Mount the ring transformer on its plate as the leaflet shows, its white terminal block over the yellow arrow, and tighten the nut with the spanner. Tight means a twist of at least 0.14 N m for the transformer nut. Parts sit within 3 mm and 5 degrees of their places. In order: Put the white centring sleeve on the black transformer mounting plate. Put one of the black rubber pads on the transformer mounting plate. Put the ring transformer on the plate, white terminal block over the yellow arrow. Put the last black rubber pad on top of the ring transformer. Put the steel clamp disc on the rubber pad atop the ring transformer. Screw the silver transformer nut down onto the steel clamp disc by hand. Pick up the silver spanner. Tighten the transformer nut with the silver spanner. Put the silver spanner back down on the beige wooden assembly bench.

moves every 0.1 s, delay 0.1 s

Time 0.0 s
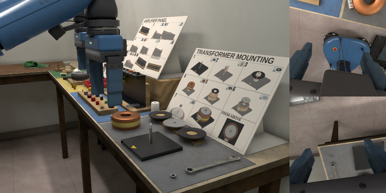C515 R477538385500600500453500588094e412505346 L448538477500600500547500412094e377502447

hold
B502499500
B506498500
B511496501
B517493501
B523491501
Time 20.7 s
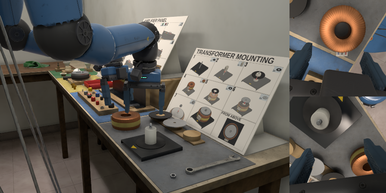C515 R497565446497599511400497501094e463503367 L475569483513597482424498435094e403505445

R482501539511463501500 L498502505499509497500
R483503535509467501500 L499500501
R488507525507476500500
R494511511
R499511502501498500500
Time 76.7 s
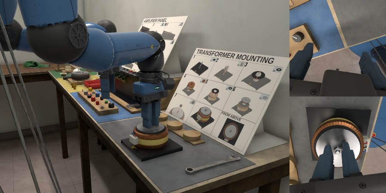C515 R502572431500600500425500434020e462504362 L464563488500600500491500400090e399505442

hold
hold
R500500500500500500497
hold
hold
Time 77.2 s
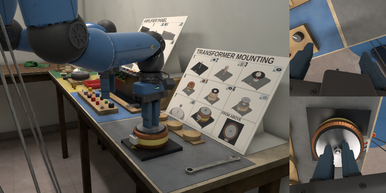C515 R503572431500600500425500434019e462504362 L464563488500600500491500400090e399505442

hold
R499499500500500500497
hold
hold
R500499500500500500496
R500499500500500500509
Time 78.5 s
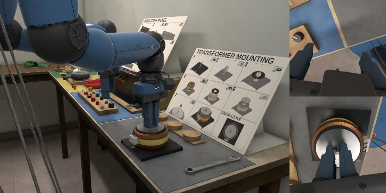C515 R502572431500600500425500434013e462504362 L465563488500600500491500400090e399505442

R500499500500524500500
R500499500500536500500
R500500500500544500500
R500500500500546500500
R500500500500547500500
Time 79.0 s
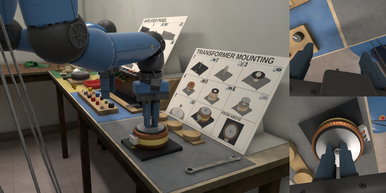C515 R502572430500600500401500489013e462504363 L464563488500600500491500400090e399505442

R500500500500548500500
R500500500500548500500
R500500500500547500500
R500500500500547500500
R500500500500548500500
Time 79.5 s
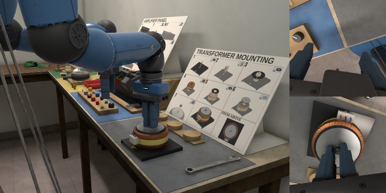C515 R502572431500600500424500565013e462504362 L464563488500600500491500400090e399505442

R500500500500548500500
R500500500500548500500
R500500500500547500500
R500500500500547500500
R500500500500548500500
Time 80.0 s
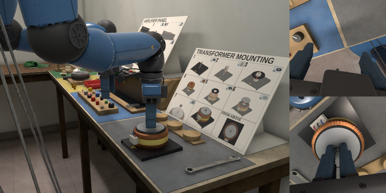C515 R502572431499600500506500600013e462504362 L464563488500600500491500400090e399505442

R500500500500548500500
R500500500500547500509
R500500500500540500509
R500500500500530500509
R500500500500517500509
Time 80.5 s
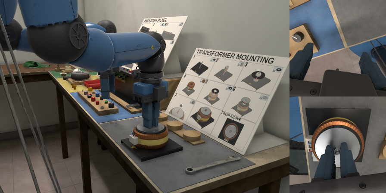C515 R502572431499600500580500560015e462504362 L464563488500600500491500400090e399505442

hold
hold
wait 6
R500500500500500500523
hold
hold
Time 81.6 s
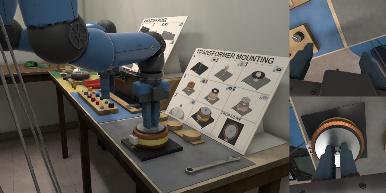C515 R502572431499600500588500547015e462504362 L464563488500600500491500400090e399505442

hold
hold
hold
R499497500
R499491500
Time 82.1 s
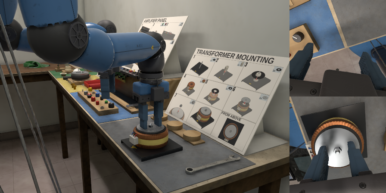C515 R502572431499600500588500547038e462504362 L464563488500600500491500400090e399505442

R502487498500494500500
R506487496500484500500
R511491495500474500500
R514497494500466500500
R516500493500462500500
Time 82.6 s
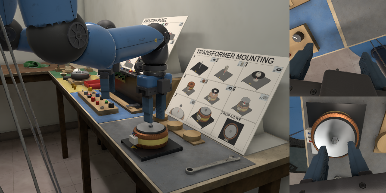C515 R506567429499600500570500571038e462504362 L464563488500600500491500400090e399505442

R516501493500461499500
R516502493500460499500
R516502493500460500500
R516501493500460500500
R515501493500460500500
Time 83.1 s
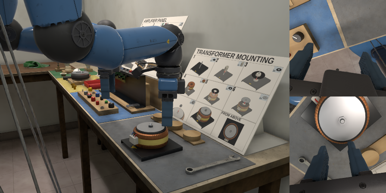C515 R516568425499600501494499600038e465504363 L464563488500600500491500400090e399505442

R515502492499460500500
R516502492500460499500
R516501493500460499500
R516501493500460500500
R516502493500460500500
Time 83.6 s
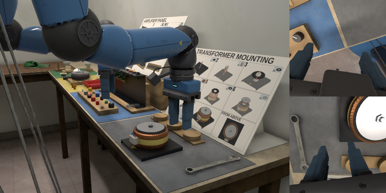C515 R524569421500600500431500572038e468503364 L464563488500600500491500400090e399505442

R516502493500461500500
R516502492500461499500
R516501493500460499500
R515501493500460500500
R515501493500460500500
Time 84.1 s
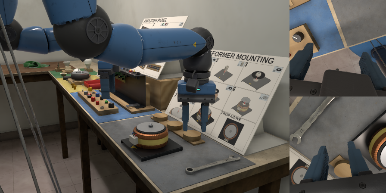C515 R533570417500600500400500504038e472502365 L464563488500600500491500400090e399505442

R516502492500460499500
R516502493500460499500
R515502493499460500500
R516501493500460500500
R516501492500461500500
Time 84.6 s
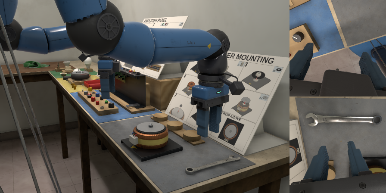C515 R542571413500600500426500433038e477501366 L464563488500600500491500400090e399505442

R516501492500461499500
R516501493500460499500
R515502493500460500500
R515501493500462500500
R514501494500465500500
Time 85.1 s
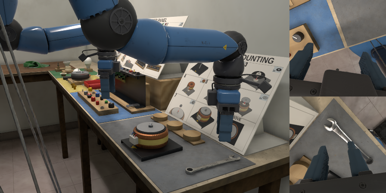C515 R551572408500600500500500400038e484498367 L464563488500600500491500400090e399505442

R511501495500472500500
R507500497500481500500
R503500498500490500500
R501500499500496499500
hold
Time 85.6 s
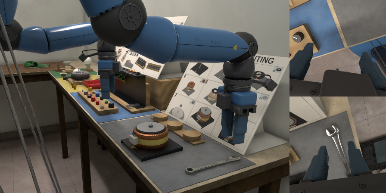C515 R555572407500600500531500405038e487497368 L465563488500600500491500400090e399505442

hold
hold
R499505500500500500496
R497512500
R494521500
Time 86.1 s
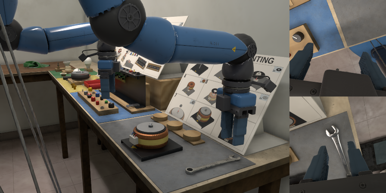C515 R554574407500600500532500405038e487497368 L464563488500600500491500400090e399505442

R492527500500500500506
R494524500
R496518500
R498513500
R499510500
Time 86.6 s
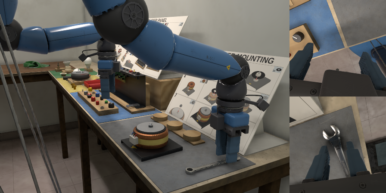C515 R551586407500600500532500405034e488497369 L464563488500600500491500400090e399505442

R500505500
hold
hold
R500500500500500500472
hold
hold
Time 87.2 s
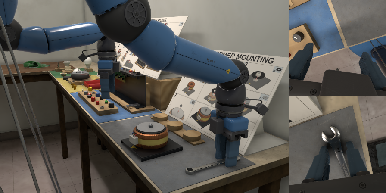C515 R551588407500600500532500405034e489496370 L464563488500600500491500400090e399505442

hold
hold
hold
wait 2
R500494500
R500487500
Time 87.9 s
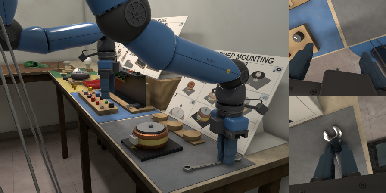C515 R551588407500600500532500405017e489496370 L464563488500600500491500400090e399505442

R500475500
R497464500
R488460503
R477464506
R464477510500501501500
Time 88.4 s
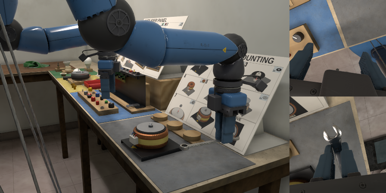C515 R548571408501600500532500405017e482499366 L465563488500600500491500400090e399505442

R455491513500502501500
R451498514
R451500514500502501500
R451500514500502501500
R451500514500502500500
